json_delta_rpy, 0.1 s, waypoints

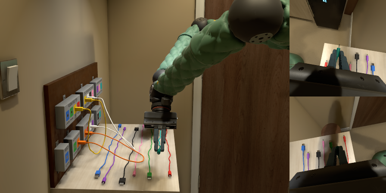R 741 -301 920, 2 -60 -80, -100 -4 0, 9. L 751 256 921, 4 60 -80, 100 -7 0, 10. Base. Camera 759 1258 1300, 4 -98 -20, -100 -4 0

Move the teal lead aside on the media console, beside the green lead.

{"right": {"position": {"x": 7.0, "y": -2.9, "z": -81.1}, "rotation": {"roll": 0.0, "pitch": 0.2, "yaw": -3.0}, "grip": 0.00}, "left": {"position": {"x": 6.6, "y": -0.8, "z": -82.4}, "rotation": {"roll": 0.0, "pitch": 0.2, "yaw": 3.0}, "grip": 0.00}, "base": {"forward": 0.3, "left": 0.0, "turn_left": 0.0}}
